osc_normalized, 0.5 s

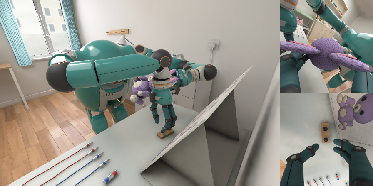R 563 -29 63, 6 -2 -100, 99 -11 7, 37, tips 0 -28 146, 12 27 147, -12 26 147. L 443 74 174, -53 -84 -12, -76 40 51, 81, tips 0 50 146, 12 -49 147, -12 -48 146. Base. Camera 855 -341 380, -74 54 -40, 61 79 -5

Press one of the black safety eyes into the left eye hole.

[0.005, 0.007, -0.003, 0.000, 0.000, 0.000, 0.40, 0.000, 0.000, 0.000, 0.000, 0.000, 0.000, 0.000, 0.000, 0.000, -0.004, 0.061, 0.013, -0.072, 0.221, 0.144, -0.05, 0.000, 0.000, 0.000, 0.000, 0.000, 0.000, 0.000, 0.000, 0.000, 0.000, 0.000, 0.000]
